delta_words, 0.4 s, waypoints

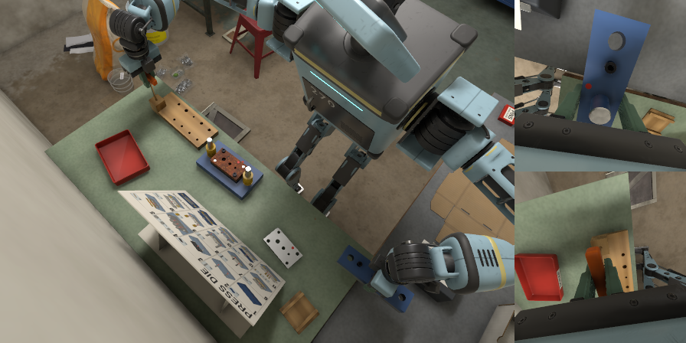R -318 788 712, 0 100 0, 67 0 74, 15. L 349 853 114, -1 100 0, -63 -1 -77, 56. Base. Camera 938, 4 89 45, 100 -4 0

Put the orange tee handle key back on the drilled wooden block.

R down 6 away 2 tipaway 0 close 15 L up 10 away 2 tipaway 0 close 10 B500500500
